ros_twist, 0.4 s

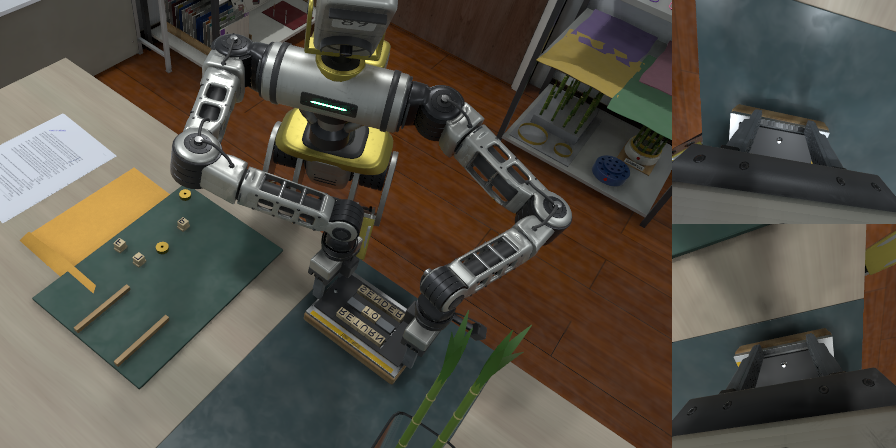R 355 91 50, -2 -3 -100, -91 40 0, 60. L 453 296 50, 2 3 -100, 92 -40 0, 60. Base. Camera 1051 139 1075, -64 -5 -77, -23 97 13

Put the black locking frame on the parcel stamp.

right_twist: {linear: {x: -0.011, y: -0.023, z: 0.005}, angular: {x: 0.01, y: -0.01, z: 0.00}}
right_gripper: {position: 0.035}
left_twist: {linear: {x: 0.011, y: 0.026, z: 0.006}, angular: {x: 0.00, y: 0.00, z: 0.00}}
left_gripper: {position: 0.060}
cmd_vel: {linear: {x: 0.000, y: 0.000}, angular: {z: 0.000}}
